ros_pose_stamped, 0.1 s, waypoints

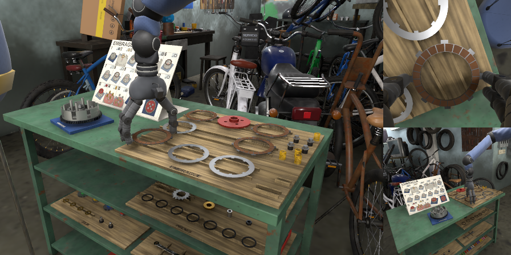R 620 -171 48, 0 1 -100, -68 73 1, 130, tips 0 -77 177, 15 72 178, -15 78 178. Base. Camera -171 -511 403, 90 24 -37, 25 -97 0
pose: {position: {x: 0.6199, y: -0.1715, z: 0.0481}, orientation: {x: 0.364, y: -0.931, z: -0.004, w: 0.000}}
gripper: {position: 0.1295}
thumb: {thumb_x: 0.0000, thumb_y: -0.0773, thumb_z: 0.1770}
index: {index_x: 0.0152, index_y: 0.0716, index_z: 0.1782}
middle: {middle_x: -0.0152, middle_y: 0.0777, middle_z: 0.1783}
base: {forward: 0.0000, left: 0.0000, turn_left: 0.000}

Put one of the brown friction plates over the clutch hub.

pose: {position: {x: 0.6199, y: -0.1708, z: 0.0715}, orientation: {x: 0.365, y: -0.931, z: -0.006, w: -0.001}}
gripper: {position: 0.1152}
thumb: {thumb_x: 0.0000, thumb_y: -0.0743, thumb_z: 0.1776}
index: {index_x: 0.0152, index_y: 0.0645, index_z: 0.1792}
middle: {middle_x: -0.0152, middle_y: 0.0775, middle_z: 0.1784}
